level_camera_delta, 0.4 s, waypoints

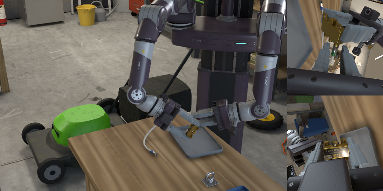R 150 713 1200, 83 53 -18, -55 84 -4, 54. L 171 700 1248, -94 29 20, -30 -95 -2, 25. Camera 818, -1 43 90, 100 2 0

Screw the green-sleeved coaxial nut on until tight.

R500500501500500500490 L501500501499499509475
